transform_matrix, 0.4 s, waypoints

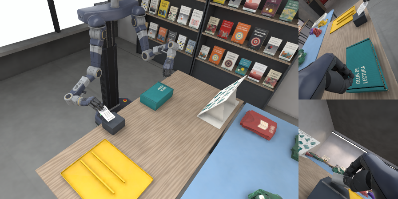R 443 -482 130, 78 36 -50, 46 21 86, 0, tips 15 42 123, 20 52 125, 5 54 125, -12 51 121, -28 50 109. L 529 90 190, 0 1 -100, -42 91 1, 0, tips 13 -41 122, 22 -50 126, 3 -50 125, -13 -51 121, -27 -53 110. Base. Camera 1303 -1011 1088, -48 58 -66, 73 68 7
right matrix: -0.418 0.458 0.784 0.443 0.909 0.211 0.361 -0.482 0.000 0.863 -0.504 0.130; gripper: 0.000; thumb: 0.015 0.042 0.123; index: 0.020 0.052 0.125; middle: 0.005 0.054 0.125; ring: -0.012 0.051 0.121; little: -0.028 0.050 0.109
left matrix: -0.906 -0.424 0.002 0.529 -0.424 0.906 0.006 0.090 -0.004 0.005 -1.000 0.190; gripper: 0.000; thumb: 0.013 -0.041 0.122; index: 0.022 -0.050 0.126; middle: 0.003 -0.050 0.125; ring: -0.013 -0.051 0.121; little: -0.027 -0.053 0.110
base: 0.000 0.000 0.000

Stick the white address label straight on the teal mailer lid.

right matrix: -0.419 0.457 0.785 0.423 0.908 0.209 0.363 -0.491 0.002 0.865 -0.502 0.189; thumb: 0.016 0.050 0.121; index: 0.020 0.045 0.123; middle: 0.004 0.053 0.123
left matrix: -0.906 -0.424 0.001 0.529 -0.424 0.906 0.006 0.090 -0.004 0.005 -1.000 0.190; thumb: 0.014 -0.043 0.122; middle: 0.004 -0.049 0.125
